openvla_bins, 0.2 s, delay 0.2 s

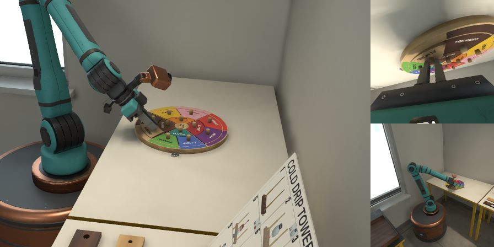R -105 4 1419, 64 66 40, 0 -52 86, 13. Base. Camera 687, 6 -89 -45

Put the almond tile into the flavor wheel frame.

128 129 129 127 128 129 0 128 128 128
